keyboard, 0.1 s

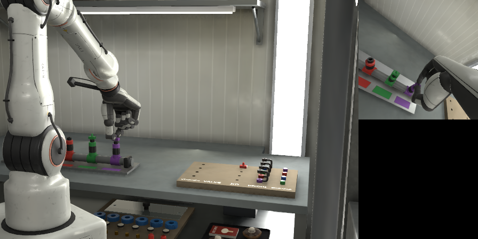R -211 370 1549, 0 100 0, 32 0 95, 1, tips 24 50 155, 26 80 157, 9 64 89, -14 61 80, -31 59 72. Base. Camera 472, 0 19 98, 100 -1 0

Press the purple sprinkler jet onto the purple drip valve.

> f2 x1 thumb 1 5 -4 index 2 -5 -4
